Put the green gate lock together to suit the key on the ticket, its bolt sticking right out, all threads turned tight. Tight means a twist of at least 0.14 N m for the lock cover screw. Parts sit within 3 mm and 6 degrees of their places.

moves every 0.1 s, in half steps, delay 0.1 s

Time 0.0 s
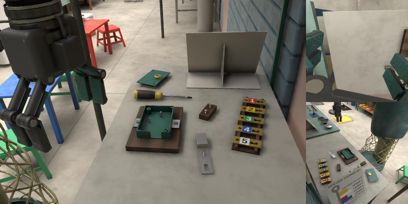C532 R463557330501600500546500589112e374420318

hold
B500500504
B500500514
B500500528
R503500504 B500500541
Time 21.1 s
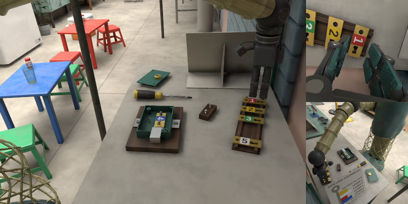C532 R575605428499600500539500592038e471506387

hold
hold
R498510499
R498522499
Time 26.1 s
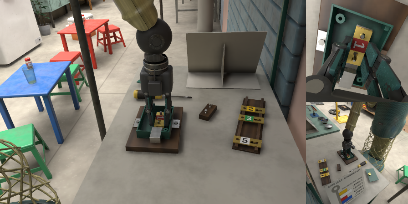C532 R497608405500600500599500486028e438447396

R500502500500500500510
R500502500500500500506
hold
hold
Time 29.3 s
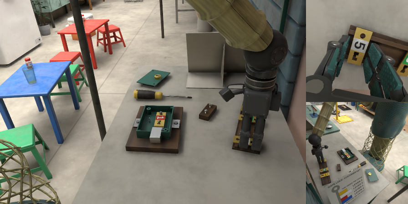C532 R554612380500600500539500592038e466478353

hold
R499500502500500500481
hold
hold
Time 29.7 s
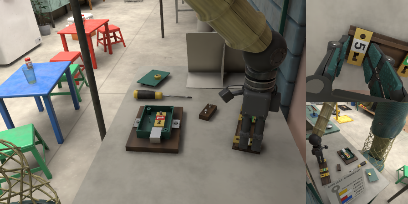C532 R554612380500600500539500592033e466478353

hold
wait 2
R500484500
R497462501500502500500
R488438505500508500500
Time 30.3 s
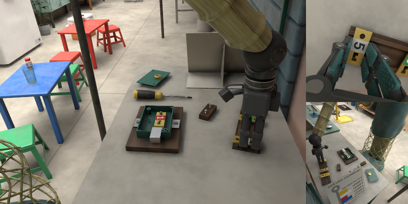C532 R554611380500600500539500592028e466477353

R470428512500520500500
R435442528499542502500e458424526
R403468541499560502500e450420551
R389486548499570502500
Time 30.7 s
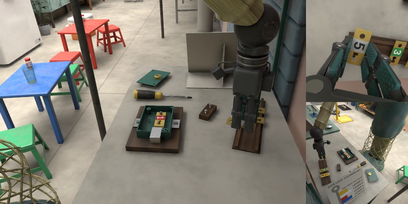C532 R544598385500600500560500580028e456459360

R386494549499574502500
R385500548499574502500
R383500547499574502500
R387500547499574502500
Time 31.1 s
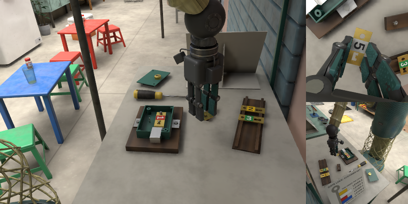C532 R522597395501600500591499542028e446448375

R393502545499570502500
R416518534499554502500
R446532522502534501500
R477536511502516501500e509514509
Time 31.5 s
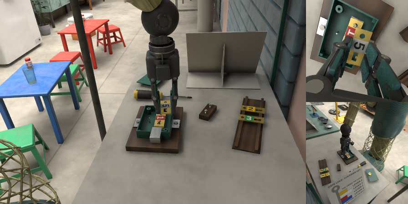C532 R500598404501600499600499493028e433441394

R495530502
R500516500
hold
hold
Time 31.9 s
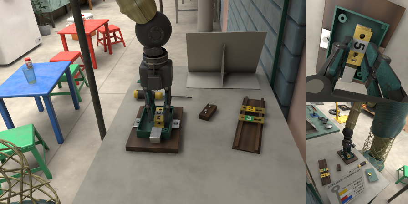C532 R497604405500600500599500486028e435444395

hold
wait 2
R499500502
R500504500
R500510500
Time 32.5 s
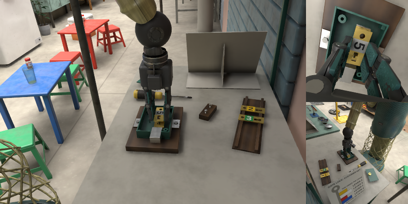C532 R497604406500600500599500486028e435444395

R500514500
R500514500
R500512500
hold
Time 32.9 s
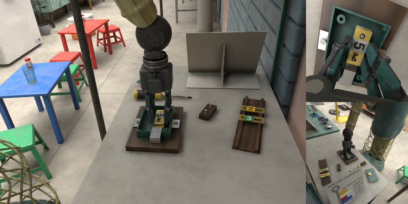C532 R497607405500600500599500486028e437447396

hold
hold
R500500500500500500510
R500500500500500500506
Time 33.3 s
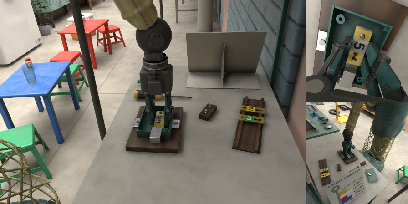C532 R497608405500600500599500486028e437447396

hold
hold
R500496500
R500484500
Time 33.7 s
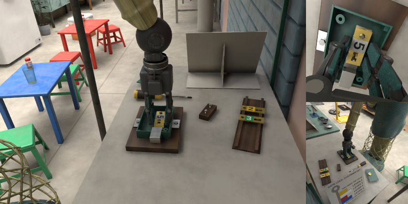C532 R497608405500600500599500486034e437447396

R502468501500498500500
R518452504500490500500
R541446507500478500500
R574464512500462500500
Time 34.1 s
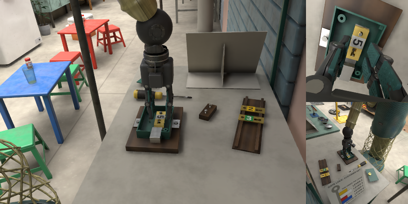C532 R499601406500600500599500489034e434443395

R603490518502448501500
R615502519502442501500
R618502519500440500504e568560458
R615500521501440498500e564566461
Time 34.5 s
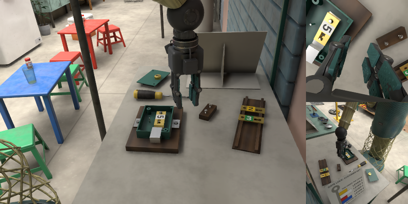C532 R520597409500600500597500525034e443449387

R615500521501440498500e563572464
R615502519501440498500
R615502521501440498500
R613502520501440498500
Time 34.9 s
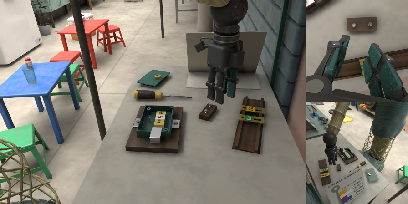C532 R545596412499600500575501566038e457465379

R606508521502444496500
R577526516502460496500
R543544508501476498500
R517540506
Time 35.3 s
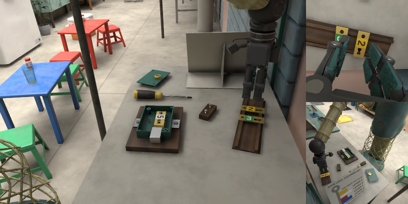C532 R567599415499600500544501590038e468487377

R504530504
R498514504501500498500
hold
R499500502
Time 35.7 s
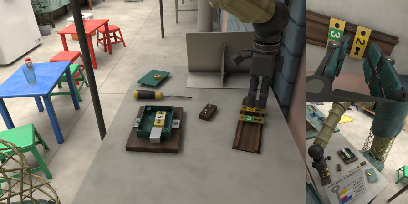C532 R570606415500600500540500592038e470494378

R500500500
R500502500
R501510503
R500522504
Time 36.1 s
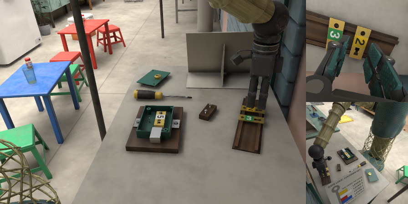C532 R570606415500600500540500592038e470495378

R501530503500498500500
R500530500
R500518500
hold
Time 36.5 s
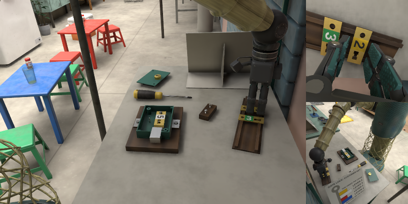C532 R570612416500600500539500592038e471498378

hold
R500500500500500500481
hold
hold
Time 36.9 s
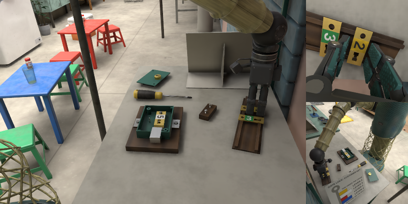C532 R570612416500600500539500592037e471498379

hold
hold
hold
R499484502
R497464501500502500500
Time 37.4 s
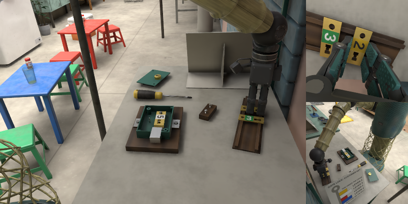C532 R570612416500600500539500592028e471498379

R487438498500508500500e487450485
R470426494500516500500e479424485
R435442488500532500500
R401466484499550502500
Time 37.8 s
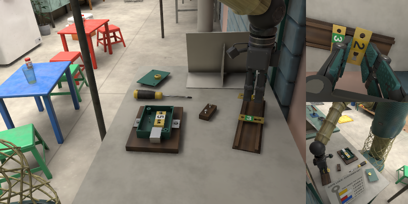C532 R565599415501600500548499588028e468487377

R385486481499560502500
R382494477499562502500
R382500477498562504500
R381500479498562504500
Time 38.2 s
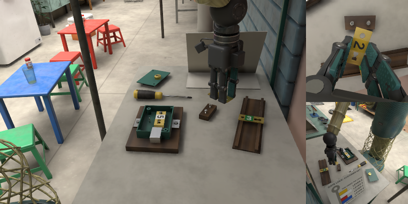C532 R540597412501600501581499559028e455463380

R380500481499562502500
R380498481499562502500e437438533
R381498479499562502500e439446532
R388502478499558502500
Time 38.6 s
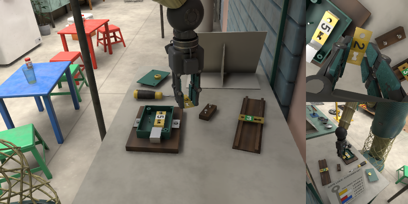C532 R513596408501600500599499515028e442448388

R416518485499544502500
R450532493499528502500
R477538497
R494530499
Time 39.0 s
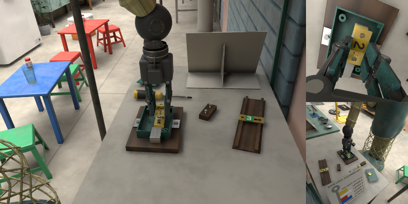C532 R497602405500600500599500486028e434443395

R498516499
R500502500500500500500
hold
hold
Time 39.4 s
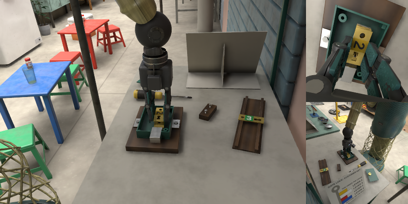C532 R497604405500600500599500486028e435444395

R502502501
R501506503
R499512502
R500516500
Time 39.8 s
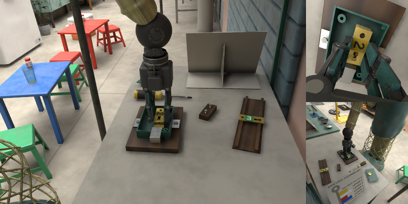C532 R497605405500600500599500486028e436445395

R500510500
hold
hold
R500500500500502500510
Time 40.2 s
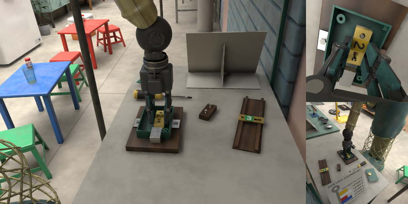C532 R497607405500600500599500486028e437446395

R500500500500502500506
hold
hold
R500492500
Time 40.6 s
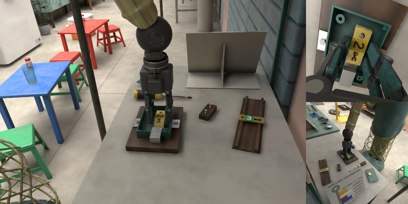C532 R497607405500600500599500485034e437446396

R500480500
R500464509500488500500
R498448521500468500500
R499454538500446500500
